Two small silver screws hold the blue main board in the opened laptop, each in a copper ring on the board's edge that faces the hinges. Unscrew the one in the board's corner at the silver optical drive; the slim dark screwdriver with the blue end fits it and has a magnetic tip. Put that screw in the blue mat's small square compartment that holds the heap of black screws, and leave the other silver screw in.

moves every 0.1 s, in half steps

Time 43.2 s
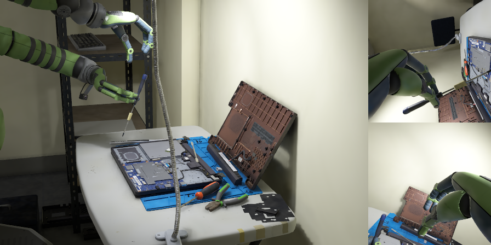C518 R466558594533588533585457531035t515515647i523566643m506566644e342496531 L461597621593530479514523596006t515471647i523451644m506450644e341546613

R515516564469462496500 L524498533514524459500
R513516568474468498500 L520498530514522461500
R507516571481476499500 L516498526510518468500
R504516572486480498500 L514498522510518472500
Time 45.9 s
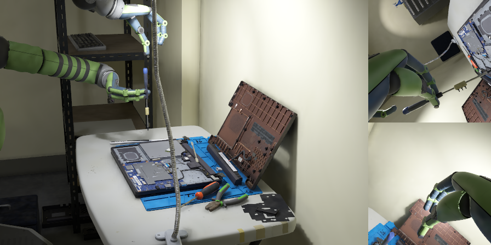C518 R476556619544588520573453550035t515515647i523566643m506566644e354488551 L467595627592500460540500592006t515471647i523451644m506450644e358562618

R509452491504506482500e469480541
R505458502503502485500e472478551
R499468512502496487500e476478558
R494482519501494493500e482480561
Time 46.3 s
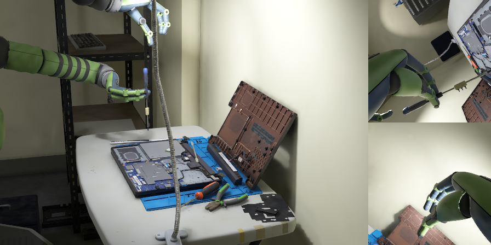C518 R478549618552583520569446547035t515515647i523566643m506566644e350485557 L467595627592500460540500592006t515471647i523451644m506450644e358562618

R488502524500490500500e490484559
R485516528498488505500e497488560
R482530530497488511500e505490558
R479542529497488515500e511492555
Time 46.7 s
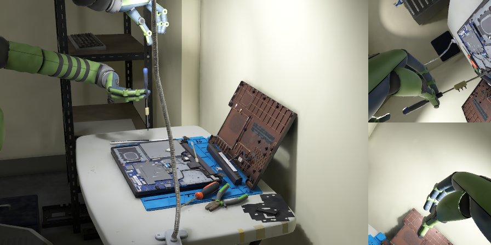C518 R476550622550584522567447552035t515515647i523566643m506566644e349483567 L467596627592500460540500592006t515471647i523451644m506450644e358562618

R477550525497488520500
R475556522496488522500
R475558517494490523500e520498543
R478554514493492522500e519500537
